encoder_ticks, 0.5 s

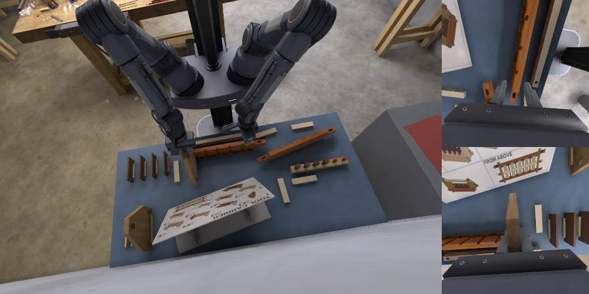R joints -15 32 -12 122 -46 21 46, 423 -180 156, 21 -1 -98, 0 -100 1, 18. L joints -4 46 16 118 -56 38 -19, 379 86 118, 0 -1 -100, -100 -7 0, 38. Torso joints 590. Base. Camera 786 -4 947, -43 -3 -90, 15 98 -10
1880,2418,1912,3440,1525,2283,2568,18,2003,2571,2233,3388,1409,2476,1835,38,590,0,0,2048

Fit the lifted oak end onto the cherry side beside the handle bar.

1884,2415,1918,3439,1530,2286,2562,0,2272,2490,2210,3378,1414,2452,1601,38,590,0,0,2048
